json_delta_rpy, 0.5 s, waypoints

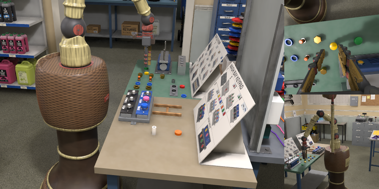R 336 360 899, 1 -1 -100, -8 100 -1, 41. Base. Camera 736 -1305 1498, -22 87 -43, 97 26 2

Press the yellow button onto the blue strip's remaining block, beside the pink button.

{"arm": {"position": {"x": -1.0, "y": 6.5, "z": -0.6}, "rotation": {"roll": 0.6, "pitch": 0.0, "yaw": 0.2}}}
